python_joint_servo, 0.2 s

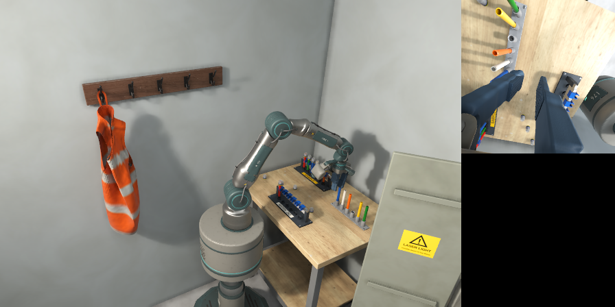R joints 6 22 97 1 62 -106, 563 -53 202, -1 1 -100, -98 -17 1, 27. Torso joints 192. Base. Camera -385 -1270 1218, 25 84 -49, 96 -29 0
arm.servo_j([0.104, 0.383, 1.693, 0.012, 1.074, -1.855])
arm.gripper.move(0.027)
torso.move(0.192)
base.move(0.000, 0.000, 0.000)

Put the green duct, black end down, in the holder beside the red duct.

arm.servo_j([0.175, 0.504, 1.523, 0.004, 1.116, -1.921])
